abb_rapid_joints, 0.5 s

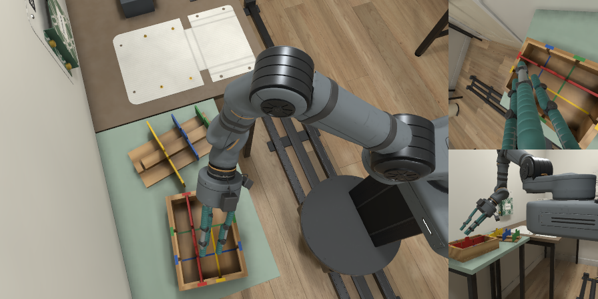R joints 15 15 52 116 -86 -56 32, 610 -20 132, 37 63 -69, 86 -51 0, 32. Torso joints 807. Base. Camera 603 92 1024, -11 -36 -93, -95 32 -1
MoveAbsJ [14.8,14.9,51.9,115.6,-85.8,-55.8,31.7], vmax, fine, tool0;
g_MoveTo 32.1;
Set_torso [807.2];
Set_base [0.0,0.0,0.0];

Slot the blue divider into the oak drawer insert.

MoveAbsJ [20.1,5.8,58.0,94.7,-107.1,-69.3,49.3], vmax, fine, tool0;
